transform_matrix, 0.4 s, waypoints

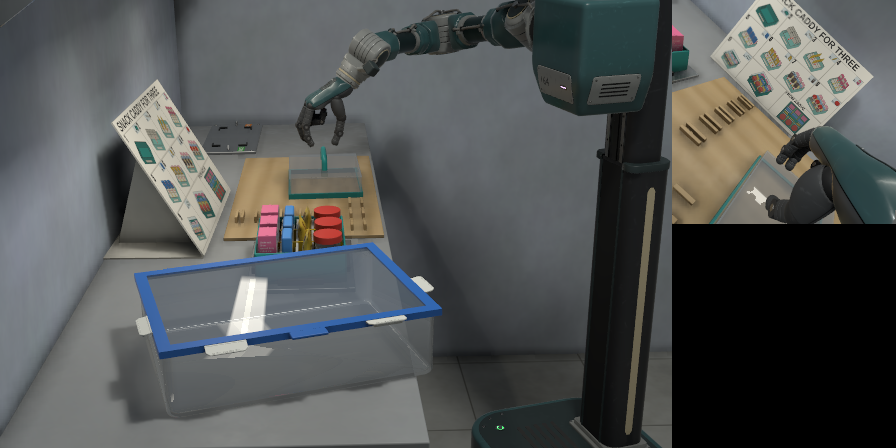R 500 -291 136, 4 2 -100, 100 -8 4, 39, tips 15 20 124, 24 74 125, 6 74 125, -10 40 66, -21 39 59. Base. Camera 1013 1654 644, -25 -91 -33, -96 27 -2
matrix: 0.082 0.996 0.042 0.500 0.996 -0.083 0.021 -0.291 0.025 0.041 -0.999 0.136; gripper: 0.039; thumb: 0.015 0.020 0.124; index: 0.024 0.074 0.125; middle: 0.006 0.074 0.125; ring: -0.010 0.040 0.066; little: -0.021 0.039 0.059
base: 0.000 0.000 0.000

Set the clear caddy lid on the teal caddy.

matrix: 0.253 0.967 0.002 0.483 0.967 -0.253 -0.003 -0.359 -0.003 0.003 -1.000 0.124; gripper: 0.040; thumb: 0.015 0.019 0.124; little: -0.020 0.039 0.059
